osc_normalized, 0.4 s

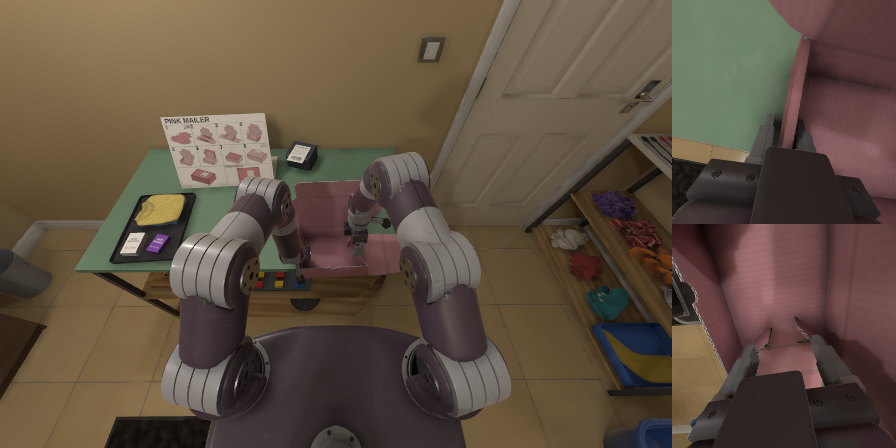R 498 -71 822, 0 1 -100, 99 11 1, 77. L 480 137 764, 44 4 -90, 6 -100 -2, 28. Base. Head 0 54. Camera 34 0 1605, 57 0 -82, 0 -100 0

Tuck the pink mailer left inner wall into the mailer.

[-0.002, 0.001, 0.002, 0.000, 0.000, 0.000, -0.65, 0.005, 0.002, 0.030, 0.137, -0.001, 0.002, 0.41, 0.000, 0.000, 0.000, 0.000, 0.000]
